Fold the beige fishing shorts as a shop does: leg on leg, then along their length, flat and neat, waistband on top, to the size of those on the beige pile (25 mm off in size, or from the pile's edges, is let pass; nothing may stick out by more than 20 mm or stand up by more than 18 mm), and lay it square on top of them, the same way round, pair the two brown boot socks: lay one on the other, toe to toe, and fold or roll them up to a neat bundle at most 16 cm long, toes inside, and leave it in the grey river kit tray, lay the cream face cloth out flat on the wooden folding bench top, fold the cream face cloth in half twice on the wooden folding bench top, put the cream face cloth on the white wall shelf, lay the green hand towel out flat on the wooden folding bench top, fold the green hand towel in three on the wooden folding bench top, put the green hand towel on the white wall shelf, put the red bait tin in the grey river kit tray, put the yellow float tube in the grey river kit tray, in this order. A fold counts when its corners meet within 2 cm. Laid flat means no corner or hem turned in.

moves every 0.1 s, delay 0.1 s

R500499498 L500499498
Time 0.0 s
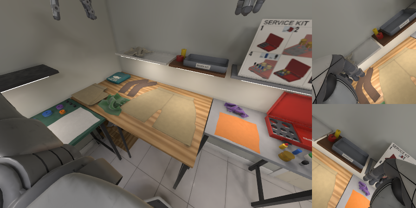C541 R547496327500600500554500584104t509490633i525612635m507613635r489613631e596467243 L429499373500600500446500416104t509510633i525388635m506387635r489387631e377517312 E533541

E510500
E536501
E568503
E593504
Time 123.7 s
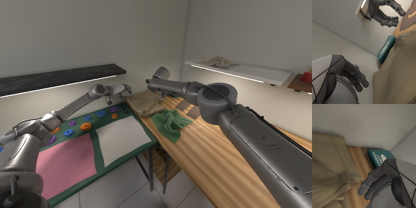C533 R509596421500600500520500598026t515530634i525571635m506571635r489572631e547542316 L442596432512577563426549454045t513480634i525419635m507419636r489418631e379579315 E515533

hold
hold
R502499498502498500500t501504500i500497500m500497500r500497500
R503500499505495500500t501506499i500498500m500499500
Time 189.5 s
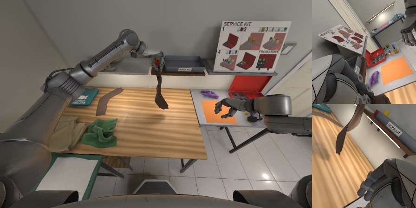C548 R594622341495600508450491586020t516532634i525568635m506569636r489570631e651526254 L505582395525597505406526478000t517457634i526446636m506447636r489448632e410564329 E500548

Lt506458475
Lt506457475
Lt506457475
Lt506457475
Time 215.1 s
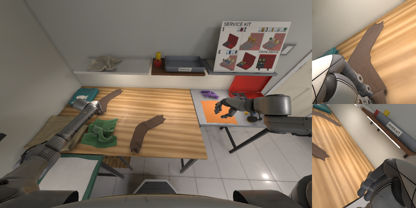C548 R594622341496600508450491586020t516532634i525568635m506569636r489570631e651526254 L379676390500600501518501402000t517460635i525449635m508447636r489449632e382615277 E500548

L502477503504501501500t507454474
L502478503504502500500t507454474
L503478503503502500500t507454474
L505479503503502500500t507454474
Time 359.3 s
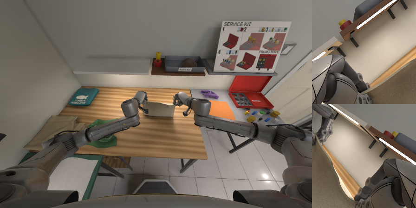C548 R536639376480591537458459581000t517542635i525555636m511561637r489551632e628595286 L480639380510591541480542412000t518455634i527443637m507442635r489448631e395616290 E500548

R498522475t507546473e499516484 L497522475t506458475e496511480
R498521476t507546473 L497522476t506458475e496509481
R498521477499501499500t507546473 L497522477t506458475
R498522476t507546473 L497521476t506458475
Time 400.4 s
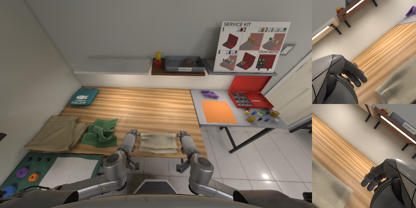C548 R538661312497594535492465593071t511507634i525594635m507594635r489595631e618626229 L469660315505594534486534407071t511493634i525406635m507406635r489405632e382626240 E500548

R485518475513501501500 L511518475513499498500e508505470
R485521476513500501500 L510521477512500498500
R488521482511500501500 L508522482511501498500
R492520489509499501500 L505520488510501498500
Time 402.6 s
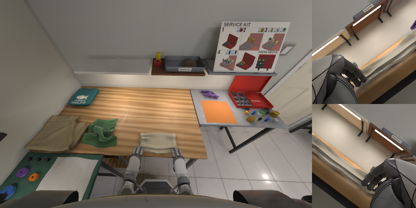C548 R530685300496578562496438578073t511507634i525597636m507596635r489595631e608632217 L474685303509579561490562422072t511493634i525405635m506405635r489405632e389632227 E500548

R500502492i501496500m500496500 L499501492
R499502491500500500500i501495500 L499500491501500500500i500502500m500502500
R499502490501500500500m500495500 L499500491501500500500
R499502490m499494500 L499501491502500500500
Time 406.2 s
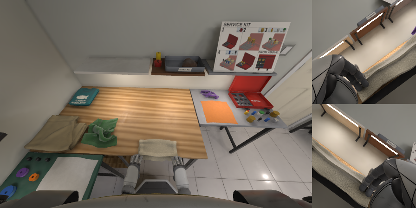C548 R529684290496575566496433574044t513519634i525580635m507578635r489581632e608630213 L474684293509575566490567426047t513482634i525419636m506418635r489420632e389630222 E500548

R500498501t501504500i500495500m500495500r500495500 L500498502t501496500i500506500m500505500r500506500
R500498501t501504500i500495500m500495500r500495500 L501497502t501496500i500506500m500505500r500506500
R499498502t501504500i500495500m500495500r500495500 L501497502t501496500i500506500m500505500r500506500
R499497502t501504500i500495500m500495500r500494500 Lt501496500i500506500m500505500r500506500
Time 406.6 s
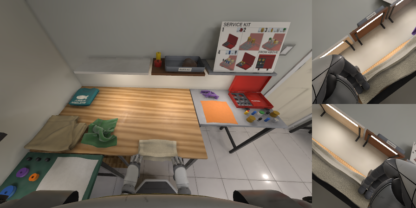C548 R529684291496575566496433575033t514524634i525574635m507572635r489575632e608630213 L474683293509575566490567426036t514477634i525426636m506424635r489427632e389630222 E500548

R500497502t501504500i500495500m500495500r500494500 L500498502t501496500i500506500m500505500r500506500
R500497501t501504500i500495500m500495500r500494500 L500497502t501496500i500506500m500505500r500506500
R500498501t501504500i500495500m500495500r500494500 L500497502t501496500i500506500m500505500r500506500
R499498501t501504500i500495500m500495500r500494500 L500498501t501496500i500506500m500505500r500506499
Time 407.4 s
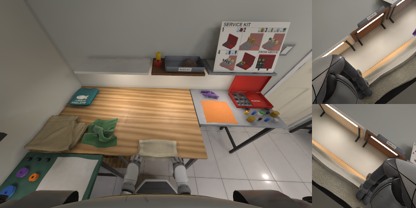C548 R528682293496575566496433575011t516533634i525561636m507559635r489560632e608630213 L474681295509575566490567426012t516468634i525441635m506437635r489442631e388630222 E500548

R500497501t501504500i500494500m500495500r500494500 L501498502t501496500i500505500m500505500r500506500
R500497501t501506500i500494499m500495500r500494500 L500497501t501495500i500506499m500505500
R500498502t501506500i500494499m500495500 L500497501t501495500m500505500
R500498502t501505500 L500498501t501496500m500505500
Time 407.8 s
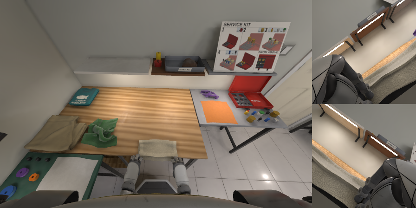C548 R528681293496575566496434575000t517539635i525554635m507553635r489552632e608630213 L474680296509575566490567426001t516462634i525447635m506443635r489449632e388630223 E500548

Rt501506500 Lt501496501m500505500
Rt501507500 Lt501495501m500504500
Rt501508500 Lt501494500
Rt501507499i499499500 Lt501492499
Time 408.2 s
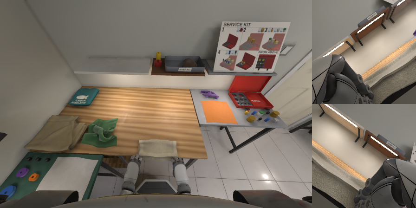C548 R528680294496575566496433575000t517542636i526552635m507552636r489551632e608630214 L474680296509575566490567426000t517459635i525448635m506448636r489449632e388630223 E500548

Rt502517494i497493497m499495497 Lt501491498i499504499m500502499
Rt504531486i495484493m499491495 Lt502479492i497511495m500506496
Rt506543475i493476487m498487492 Lt504465483i494519491m499511494
Rt506544473i492473485m498486491 Lt506456473i491525486m499514491
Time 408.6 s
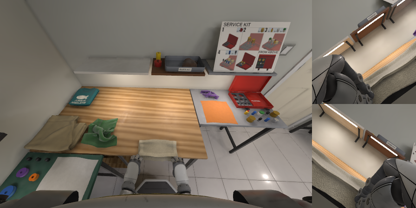C548 R528680294496575566496433575000t518547635i525554636m507552636r489551632e608630214 L474680296509575566490567426000t518454635i526447635m506449635r489449632e388630223 E500548

Rt506543474m498487492 Lt506458474m499513492
Rt506541474 Lt505462476m500506496
Rt506540475i491473486 Lt505464477
Rt505538476 Lt505464477
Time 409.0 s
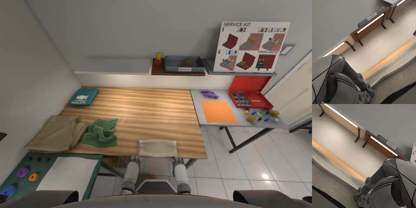C548 R528680294496575566496433575000t519552633i527555636m505542630r489551632e608630214 L474680296509575566490567426000t519448633i527445636m505459629r489449632e388630223 E500548

Rt499494502i498500500m501514506r500504500 Lt505464477
Rt499493501m501514506 Lt505464477
Ri499500500 Lt505464477
Rt503514494i497486495m500499501r500498500 Lt505464477
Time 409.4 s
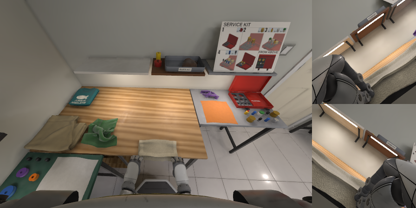C548 R528680294496575566496433575000t518548634i526557637m506548632r489554632e608630214 L474680296509575566490567426000t519448633i527445636m505459629r489449632e388630223 E500548

Rt506529485i494477489m500494498 Lt505464477
Rt509539476i491471485m499491496 Lt505464477
Ri491473486 Lt505464477
Rt505539477i491472485 Lt505464477
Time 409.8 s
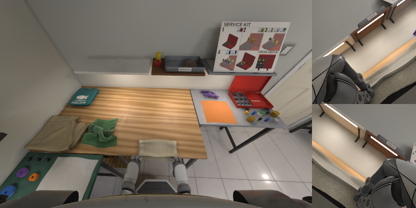C548 R528680294496575566496433575000t519551633i527556636m507546632r489552632e608630214 L474680296509575566490567426000t519448633i527445636m505459629r489449632e388630223 E500548

Rt499497501i498498499m500509503r500503500 Lt505464477
Rt499492502i499500500 Lt505464477
Rt504517491i495483493m500500501r500499500 Lt505464477
Rt507533480i492472486m499493497 Lt505464477
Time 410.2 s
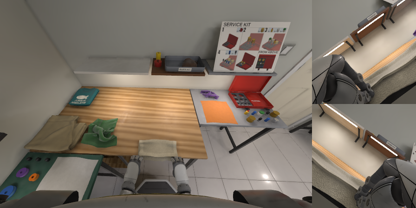C548 R528680294496575566496433575000t519550633i527558637m506548632r489554632e608630214 L474680296509575566490567426000t519448633i527445636m505459629r489449632e388630223 E500548

Rt508537477i490471485m499491496 Lt505464477
Ri489474486 Lt505464477
Ri490472486 Lt505464477
Rt499492502i497495498m500510504r500502500 Lt505464477
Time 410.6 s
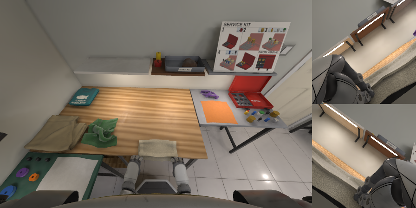C548 R528680294496575566496433575000t520555631i528557637m506542630r489551632e608630214 L474680296509575566490567426000t519448633i527445636m505459629r489449632e388630223 E500548

Rt507532479i490471485m499497498r500500499 Lt505464477
Lt505464477
Ri490471485m499494497r500499500 Lt505464477
Rt504534479i490470485m499496498 Lt505464477
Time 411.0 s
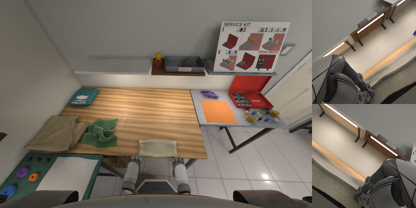C548 R528680294496575566496433575000t520556631i528557637m506543631r489552631e608630214 L474680296509575566490567426000t519448633i527445636m505459629r489449632e388630223 E500548

Rt504533479 Lt505464477
Rt504533479 Lt505464477
Rt504533479 Lt505464477
Rt504533479 Lt505464477
Rt504533479 Lt505464477
Rt504533478 Lt505464477
Rt504533478 Lt505464477
Rt504533478 Lt505464477
Rt504533478 Lt505464477
Rt504533478 Lt505464477
Rt504533478 Lt505464477
Rt504533478 Lt505464477
Rt504533478 Lt505464477
Rt504533478 Lt505464477
Rt504533478 Lt505464477
Rt504533478 Lt505464477
Rt504533478 Lt505464477
Rt504533478 Lt505464477
Rt504533478 Lt505464477
Rt504533478 Lt505464477
Rt504533478 Lt505464477
Rt504533478 Lt505464477
Rt504533478 Lt505464477
Rt504533478 Lt505464477
Rt504533478 Lt505464477
Rt504533478 Lt505464477
Rt504533478 Lt505464477
Rt504533478 Lt505464477
Rt504533478 Lt505464477
Rt504533478 Lt505464477
Rt504533478 Lt505464477
Rt504533478 Lt505464477
Rt504533478 Lt505464477
Rt504533478 Lt505464477
Rt504533478 Lt505464477
Rt504533478 Lt505464477
Rt504533478 Lt505464477
R500500499501500500500t504532479i490473487 Lt505465478i491526487m500501500r500499500
R500500498502500500500t501517489i493483492m501506501r500509502 L500500498502500500500t501480488i494514493m501490503r500491501
R500500497504500500500t496484502i497505499m502527506r500523502 L500500497504499499500t497510500i498493500m501474507r500478502
R499501496505500500500t493462503i499524499m502541506r500534501 L501501496505499499500t495530503i499474500m501456508r500468500
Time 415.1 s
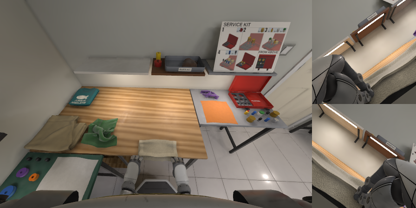C548 R528680293496574567496432574000t520556631i528559637m506544631r489553632e608631214 L474680296509574567490567427000t519448632i526443637m505458630r489447632e388630223 E500548

R499502496504500500500t494465504i500523500m501534505r500522499 L500501496505499500500t494535502i501473499m501465505r500477499
R500501497504501500500t495472501i499522499m499520500r500510498 L500501497504500500500t495528501i500478499m500483499r500489498
R500501497505501500500m499508499r500505498 L500501497504500499500i499491499m500493498r500494499
R500501497505500500500i499504499 L500501497504499499500
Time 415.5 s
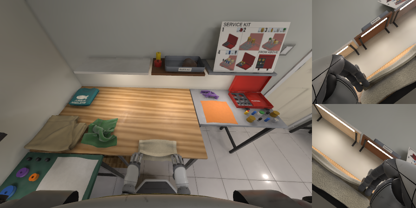C548 R528681292496569572497428569046t514521635i526583636m507582636r489583632e607631214 L474681295509569572491572431047t513481634i526416636m507417636r489417632e390631222 E500548

R499501497504500500500 L501501496504499500500
R500501497504500500500t500499500r500501500 L501501497505499500500
R500501496504501500500 L500501497505499499500
R500501497504501501500 L499501497504499500500
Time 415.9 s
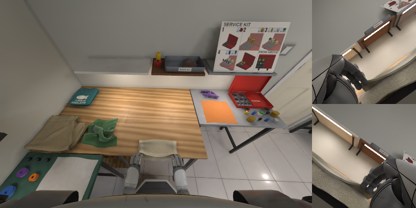C548 R528681291497564577497423564055t513515634i525587635m507587636r489587631e606632214 L474681293509564576493577436056t513485634i525414636m507413636r489413631e391632222 E500548

R500501497504500501500 L500501496504500500500
R500501497505500500500 L500501497504500499500
R500501497505501500500 L501501497505499499500
R499501497504501500500 L501502497505499500500
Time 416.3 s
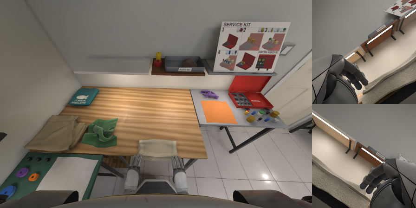C548 R528681290497559581498419559056t513515634i525587635m507587636r489587631e605633215 L474681292509559580494581441056t513485634i525414636m507413636r489413631e393633222 E500548

R500501497504500500500 L500501497504499500500
R500501497505500500500 L499501497504499500500
R500501497505501500500 L500501497504500500500
R499501497504501500500 L501501497504500499500
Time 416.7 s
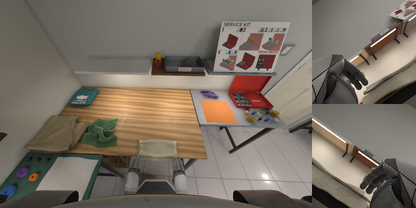C548 R528682289497553585498415553056t513515634i525587635m507587636r489587631e603634215 L474681291508553584495585447056t513485634i525414636m507413636r489413631e395634222 E500548

R500501497504500500500 L500501497504499499500
R500501497504500500500 L500502497505499500500
R500502498504500500500 L500501498504499500500
R500501502 L500501502
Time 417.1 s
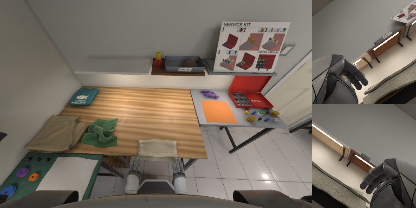C548 R528682288498547588499412547056t513515634i525587635m507587636r489587631e601635216 L474682290508547588496588453056t513485634i525414636m507413636r489413631e397635223 E500548

R500501506 L501500505501500500500
R501501507500501500500 L501500508
R501501507 L501501508
R501500508 L501501508
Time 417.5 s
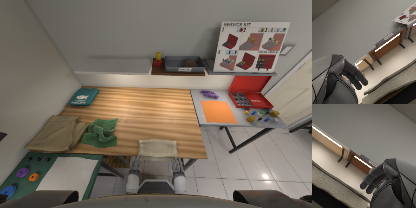C548 R528683290498545589499411545056t513515634i525587635m507587636r489587631e600636217 L475682292507545589496589455056t513485634i525414636m507413636r489413631e398636224 E500548

R501500508 L501500508
R501500508 L500500508
R500501508 L500500508
R500501507 L501500507
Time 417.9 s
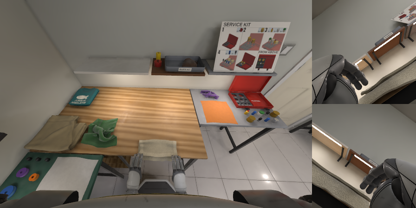C548 R528683293498545589499411545056t513515634i525587635m507587636r489587631e600636219 L475683295507545589496589455056t513485634i525414636m507413636r489413631e399637226 E500548

R501501507 L501500507
R501501507 L500500508
R501500507 L500500507
R500500504 L500500504
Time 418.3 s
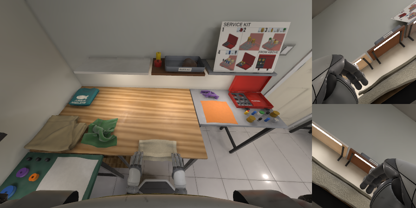C548 R529684296498545589499411545056t513515634i525587635m507587636r489587631e599637221 L475683299507545589496589455056t513485634i525414636m507413636r489413631e399637228 E500548

L500500501
hold
hold
hold
hold
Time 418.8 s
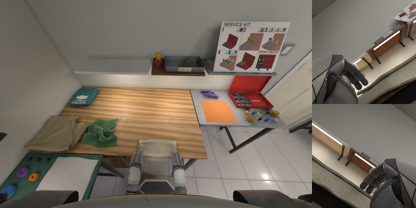C548 R529684297498545589499411545056t513515634i525587635m507587636r489587631e599637221 L475683300507545589496589455056t513485634i525414636m507413636r489413631e399637228 E500548

R500499499
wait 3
R500498500 L500498499
R500497499 L500497499
R500495499 L500495499
R500493499 L500494499
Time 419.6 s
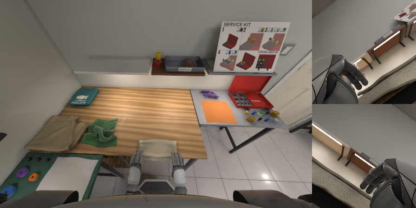C548 R529683297498546589499411546056t513515634i525587635m507587636r489587631e600637221 L475682300507546589496589455056t513485634i525414636m507413636r489413631e399637228 E500548

R500493499 L500493500
R500494499 L500494500
R500493499 L500494500
R500493499 L500494499
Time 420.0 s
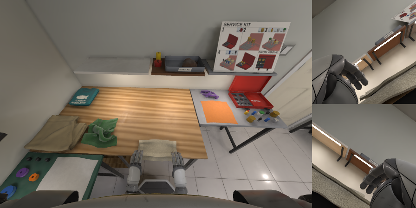C548 R529680297498546589499411546056t513515634i525587635m507587636r489587631e601636221 L475680300507546589496589455056t513485634i525414636m507413636r489413631e398636228 E500548

R500493498 L500494498
R499493498 L500494498
R499494497 L500493498
R500494497 L500494498
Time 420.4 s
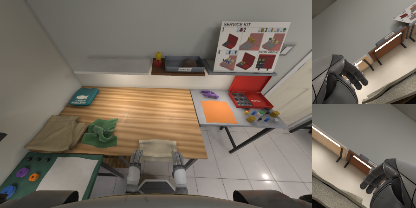C548 R528678297498546589499411546056t513515634i525587635m507587636r489587631e602635220 L475678299507546589496589455056t513485634i525414636m507413636r489413631e397636227 E500548

R500494498 L500495497
R500496499 L500496498
R500498499
hold
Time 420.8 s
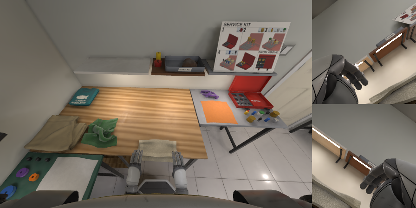C548 R528675296498546589499411546056t513515634i525587635m507587636r489587631e603635219 L475675299507546589496589455056t513485634i525414636m507413636r489413631e396635227 E500548

hold
hold
R500501499t500503500i500497500m500497500r500497500 L500501499t501496500i500503500m500503500r500503500
R500502498t501505500i500495500m500494500r500495500 L500502498t501494500i500505500m500505500r500505500
R500502498i500495500r500495500 L500502498t501494500i500505500m500505500r500505500
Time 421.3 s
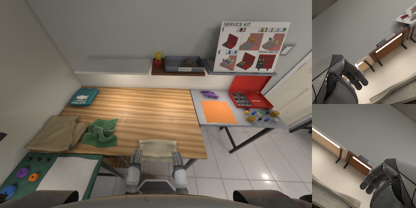C548 R528676296498545589499411545053t513516634i525585635m507585636r489586631e603635219 L475676299507545589496589455052t513484634i525415636m507415636r489415631e396635227 E500548

R500502498t501504500i500495500m500494500r500495500 L500502498t501496500i500505500m500505500r500505500
R500502498t501504500i500495500m500494500r500495500 L500502498t501496500i500505500m500505500r500505500
R500502498i500495500m500494500r500495500 L500502498i500505500m500505500r500505500
R500502498t501503500i500495500m500494500r500495500 L500502498t501497500i500506500m500505500r500505500
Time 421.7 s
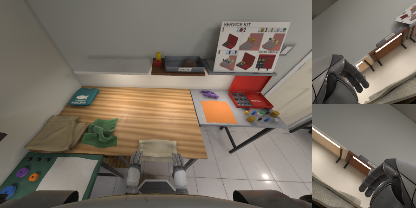C548 R528677295498545589499411545040t514522634i525579636m507577636r489579631e602635219 L475677298507545589496589455040t514478634i525422636m507421636r489421631e396635226 E500548

R500502498t501503500i500495500m500494500r500495500 L499502498t501496500i500505500m500505500r500505500
R500502498t501503501i500495500m500494500r500495500 L499502498i500506500m500505500r500505500
R500502498t501504501i500495500m500494500r500495500 L500503498t501496500i500506500m500506500r500505500
R500503498t501504500i500495500m500494500r500495500 Lt501496500i500506500m500506500r500505500
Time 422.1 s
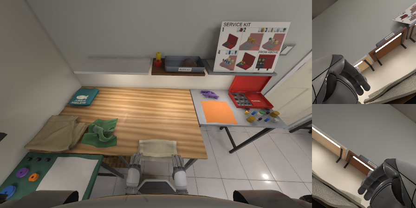C548 R528678294498545589499411545030t514525634i525572636m507570636r489573631e602635219 L475678297507545589496589455029t515474634i525429636m507428636r489428631e397636226 E500548

R500503498t501506500i500495500m500494500r500495500 L500502498t501496500i500506500m500506500r500505500
R500502498t501506500i500494500m500494500r500495500 L500502498t501496500i500506500m500506500r500505500
R500502498t501505500i500494500m500494500r500495500 L500502498t501496501i500506500m500506500r500505500
R500502498t501506500i500494500m500494500r500495500 L500502499t501496501i500506500m500506500r500505500
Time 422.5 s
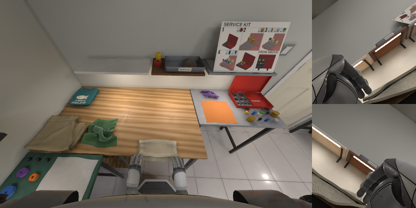C548 R528679294498545589499411545016t515532635i525566636m507562636r489566631e602635218 L475679297507545589496589455017t515469634i525436636m507435636r489434631e397636226 E500548

R500502498t501506500i500494500m500494500r500495500 L500502498t501495500i500506500m500506500r500505500
R500502498t501505500i500494500m500494500r500495500 L500502498t501493500i500506500m500506500r500505500
R500502498t501505500i500494500m500494500r500495500 L500503498t501493499i500507499m500506499r500505500
R500502498t501506500i500494499m500495499r500495500 L500503499t501494500i500507499m500506500r500505500
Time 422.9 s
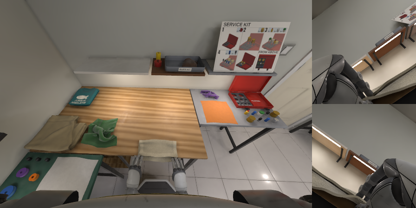C548 R528680293498545589499411545004t516537635i525558636m507556637r489560631e601635218 L475680296507545589496589455003t516462635i525443636m507443636r489440631e398636226 E500548

R500502498t501507500i500493499r500495500 L500502499t501494500m500506500r500505500
Rt501508499r500495500 L500501499r500505500
Rt502520493i497490496m499492496r500495500 Lt501488496i498506497m499506497r500505500
R500500500t505536484i494481492m498487493 Lt504471488i495515493m499511494
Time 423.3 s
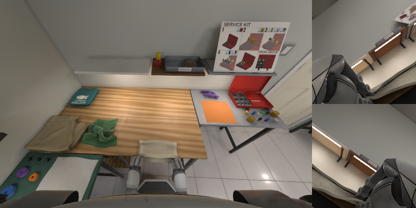C548 R528681292498545589499411545000t516539636i526554636m507555637r489553631e601636218 L475681296507545589496589455000t516462636i526447635m507445638r489447632e398636226 E500548

Rt507548473i492475487m498483490 Lt506456477i493523488m498516490
Rt507546474i493475487 Lt507452473i492523487m498517490
Rt506545474 Lt507452474i491520489
Rt506544474 Lt507454474i492523487
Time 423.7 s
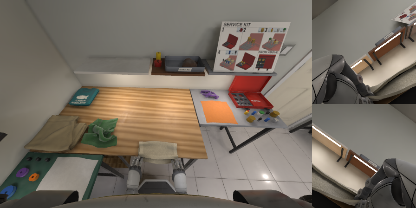C548 R528681293498545589499411545000t517542635i525552635m505552636r489551631e601636218 L475681296507545589496589455000t517459635i525449635m507445637r489449632e398636226 E500548

Rt506544474 Lt507455474
Rt506544474 Lt507455474
Rt506544474 Lt507455474
Rt506544474 Lt507455474
Rt506544474 Lt507455474
Rt506544474 Lt507455474
Rt506544474 Lt507455474
Rt506544474 Lt507455474
Rt506544474 Lt507455474
R500499500t506544474 L500499500t507455474
R500496501499500500500t506544474 L500496501498500500500t507455474e497498503
R501492503497500500500t506544474 L500492503497500500500t507455474
R501487504495500500500t506544474 L500487504496500500500t507455474
